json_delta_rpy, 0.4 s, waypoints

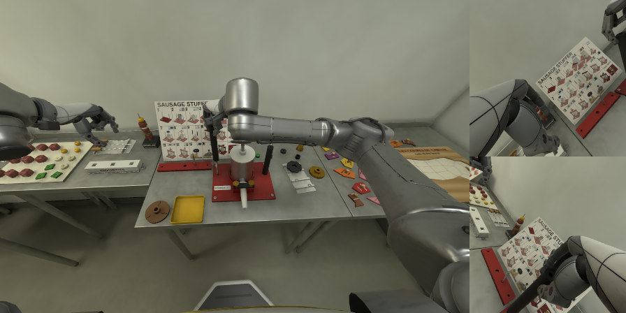R 611 52 285, 18 12 -98, 85 49 22, 17, tips 16 33 134, 26 66 135, 6 66 135, -11 46 60. L 558 378 313, 17 -5 -98, -95 25 -18, 26, tips 14 -22 134, 17 -80 135, 6 -47 80, -11 -43 71. Base. Head -3 46. Camera 136 -2 636, 69 -4 -72, -5 -100 0

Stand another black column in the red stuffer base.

{"right": {"position": {"x": 0.3, "y": -0.4, "z": -51.5}, "rotation": {"roll": -0.1, "pitch": 0.1, "yaw": 0.5}, "grip": 0.02, "thumb": {"thumb_x": 0.0, "thumb_y": 21.0, "thumb_z": -7.0}, "index": {"index_x": -2.0, "index_y": -11.3, "index_z": -4.1}, "middle": {"middle_x": -0.2, "middle_y": -9.0, "middle_z": -4.0}, "ring": {"ring_x": 0.0, "ring_y": -0.8, "ring_z": 0.6}}, "left": {"position": {"x": -0.1, "y": 0.0, "z": -0.1}, "rotation": {"roll": 0.0, "pitch": 0.1, "yaw": 0.0}, "thumb": {"thumb_x": -0.1, "thumb_y": 0.7, "thumb_z": 0.0}, "index": {"index_x": -0.1, "index_y": 0.7, "index_z": -0.1}, "middle": {"middle_x": -0.1, "middle_y": -0.1, "middle_z": 0.2}, "ring": {"ring_x": 0.0, "ring_y": -0.2, "ring_z": 0.1}}, "base": {"forward": -0.1, "left": 0.0, "turn_left": 0.0}}
